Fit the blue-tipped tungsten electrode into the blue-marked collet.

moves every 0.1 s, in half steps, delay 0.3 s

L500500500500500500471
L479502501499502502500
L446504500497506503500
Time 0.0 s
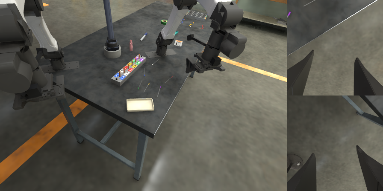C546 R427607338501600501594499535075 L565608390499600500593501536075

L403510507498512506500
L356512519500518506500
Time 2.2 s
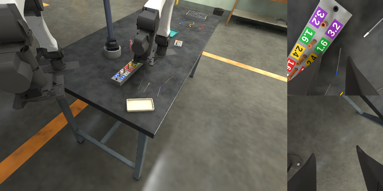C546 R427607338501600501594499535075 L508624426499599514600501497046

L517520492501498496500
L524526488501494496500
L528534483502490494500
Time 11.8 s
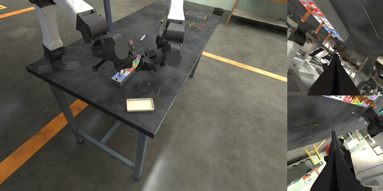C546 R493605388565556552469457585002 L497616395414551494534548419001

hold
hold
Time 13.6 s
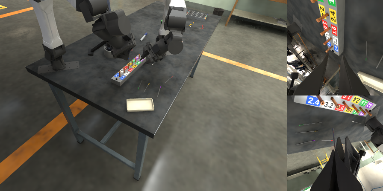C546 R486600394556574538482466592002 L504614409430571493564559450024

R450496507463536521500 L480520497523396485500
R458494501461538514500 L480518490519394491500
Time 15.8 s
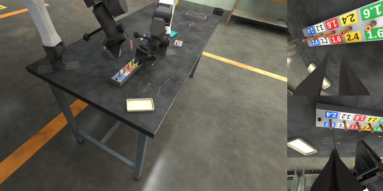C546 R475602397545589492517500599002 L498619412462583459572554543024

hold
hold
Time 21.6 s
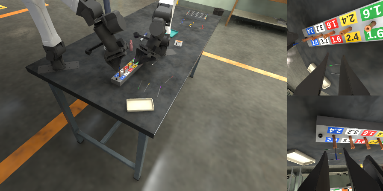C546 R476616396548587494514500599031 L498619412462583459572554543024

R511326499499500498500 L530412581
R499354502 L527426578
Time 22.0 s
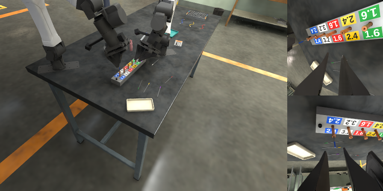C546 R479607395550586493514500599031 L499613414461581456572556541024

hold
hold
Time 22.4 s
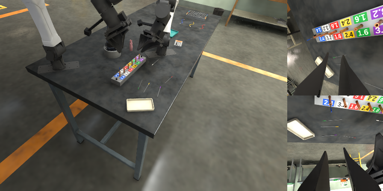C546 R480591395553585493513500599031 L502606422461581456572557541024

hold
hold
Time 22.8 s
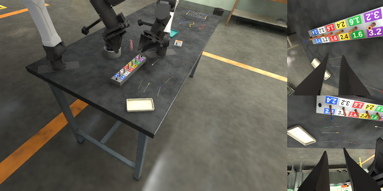C546 R477592396549587494513500599031 L503607423462582458572555542024

hold
R501496502
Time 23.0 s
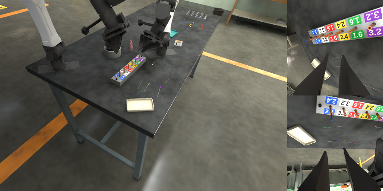C546 R477592396549587494513500599031 L503607423462582458572555542024

hold
hold
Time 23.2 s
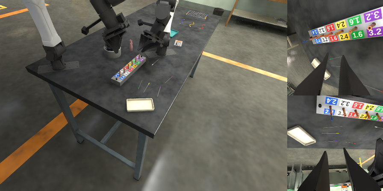C546 R477592396549587494514500599031 L503607423462582458572555542024

hold
hold
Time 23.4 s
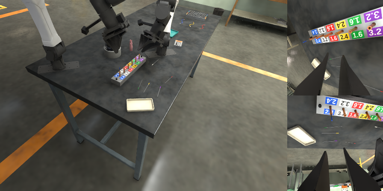C546 R477592396549587494514500599031 L503607423462582458572555542024

done
